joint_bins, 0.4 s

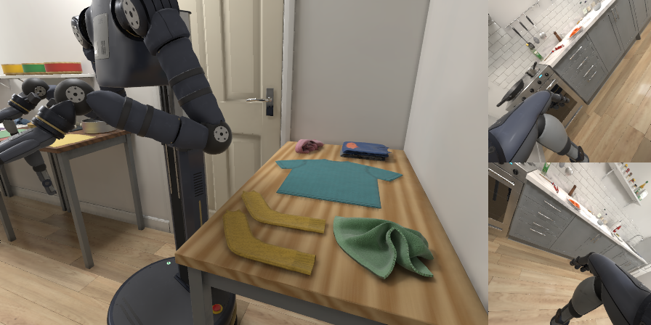R joints -18 17 -2 137 5 -71 14, 404 -235 953, 17 0 -98, 98 0 17, 96, tips 15 -12 123, 21 106 124, 4 106 125, -13 107 122, -28 104 102. L joints -18 20 -4 137 5 -71 19, 404 235 953, 17 0 -98, -98 0 -17, 96, tips 15 12 123, 21 -106 124, 4 -106 125, -13 -107 122, -28 -104 102. Torso joints 812. Base. Camera 409 890 1172, -65 -69 -32, -72 69 -2

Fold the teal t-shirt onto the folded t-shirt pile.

129 128 128 127 128 128 128 255 128 128 128 128 128 128 128 128 128 128 128 128 128 128 128 129 128 128 127 128 128 128 255 128 128 128 128 128 128 128 128 128 128 128 128 128 128 128 128 47 128 128
